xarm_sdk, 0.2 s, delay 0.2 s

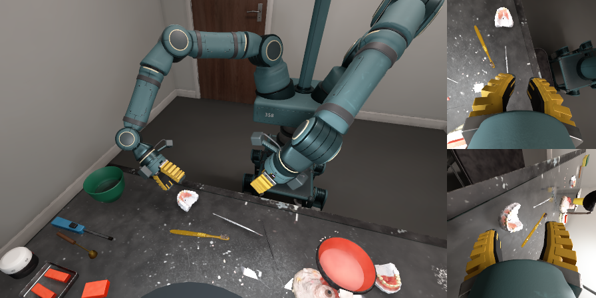R 584 -363 76, 12 74 -67, 11 66 75, 66. L 598 -79 190, -18 -45 -87, -92 39 -1, 23. Camera 993 -53 618, -73 -24 -64, -30 95 -2
right.set_servo_cartesian([583.7, -362.8, 76.1, 131.8, 0.1, 170.7])
right.set_gripper_position(640)
left.set_servo_cartesian([597.9, -79.5, 190.3, -179.3, -29.0, -113.3])
left.set_gripper_position(221)

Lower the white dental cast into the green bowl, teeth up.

right.set_servo_cartesian([585.9, -359.9, 79.8, 132.7, 1.6, 173.2])
right.set_gripper_position(260)
left.set_servo_cartesian([598.1, -79.6, 190.2, -179.3, -29.0, -113.3])
left.set_gripper_position(205)
